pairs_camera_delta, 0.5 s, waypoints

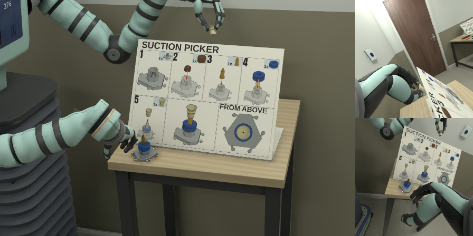R -150 83 1462, -25 68 68, 71 -35 61, 40, tips 13 13 104, 20 65 105, 5 66 105. L 96 -254 1633, 21 98 1, -94 20 29, 11, tips 13 -27 103, 18 -51 105, 3 -48 104. Base. Camera 827, -5 -89 -45

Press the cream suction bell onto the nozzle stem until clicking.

R: position x=+0 y=+0 z=+0 thumb thumb_x=+0 thumb_y=+0 thumb_z=+0 index index_x=+0 index_y=+0 index_z=+0 middle middle_x=+0 middle_y=+1 middle_z=+0 | L: position x=-81 y=+20 z=-47 rotation rx=+1.6 ry=+15.5 rz=+2.5 grip=-11 thumb thumb_x=+0 thumb_y=-25 thumb_z=-10 index index_x=-1 index_y=+17 index_z=-7 middle middle_x=+1 middle_y=+12 middle_z=-7 | base forward=+0 left=+0 turn_left=+0.0
